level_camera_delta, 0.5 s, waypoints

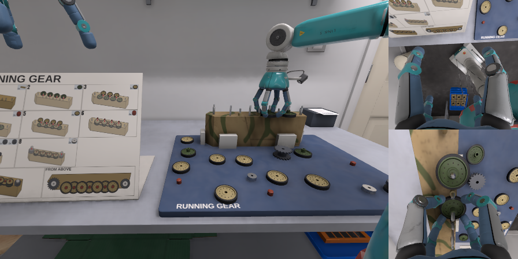R 249 137 518, 0 100 -1, -70 0 -72, 44, tips 0 -28 122, 28 0 123, 0 29 123, -29 0 123. L -193 -35 190, 0 100 0, 73 0 68, 126, tips 0 73 123, 73 0 123, 0 -73 123, -73 0 123. Base. Head -43 21. Camera 1077, 0 36 93, 100 0 0

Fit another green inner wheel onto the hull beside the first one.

R500499500500500500504t500497500i503500500m500503501r497500500 L500500500500500500500 B500500500
